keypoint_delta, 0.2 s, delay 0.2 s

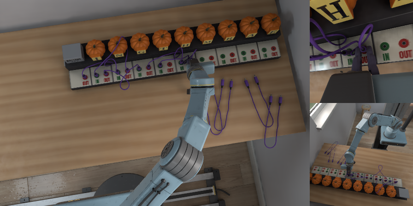R 147 1154 351, -12 71 69, 99 2 16, 11. Base. Camera 1200, 0 99 15, 100 0 0

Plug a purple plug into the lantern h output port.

R499500500489500498509501502 B500500500
